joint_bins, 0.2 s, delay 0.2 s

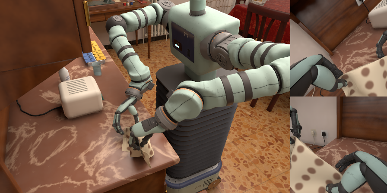R joints 104 7 -95 84 -164 57 -48, 464 264 34, 2 70 -72, 100 0 2, 42, tips 13 13 104, 18 67 105, 4 67 105. L joints -13 111 13 113 103 -34 35, 480 394 101, 10 -13 -99, -99 11 -12, 0, tips 13 -30 105, 18 -42 105, 4 -42 105. Torso joints 223. Camera 627 779 584, -32 -73 -60, -92 40 0

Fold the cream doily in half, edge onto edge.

128 128 128 128 128 128 128 133 128 128 128 128 128 128 128 128 128 128 128 128 128 128 128 128 0 128 128 128 128 128 128 128 128 128 128
